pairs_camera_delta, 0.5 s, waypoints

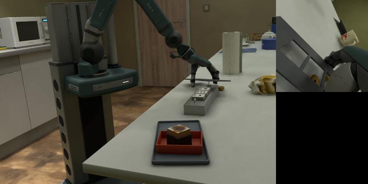R 297 -41 1245, 16 99 2, 98 -16 14, 87, tips 15 -6 124, 22 97 124, 4 95 126. Base. Camera 318, -8 -97 -24

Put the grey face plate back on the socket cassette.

position x=-2 y=-28 z=-7 rotation rx=-0.2 ry=+0.2 rz=+0.1 grip=-15 thumb thumb_x=+2 thumb_y=+22 thumb_z=+3 index index_x=-1 index_y=-20 index_z=+1 middle middle_x=+0 middle_y=-9 middle_z=+0 | base forward=+0 left=+0 turn_left=+0.0
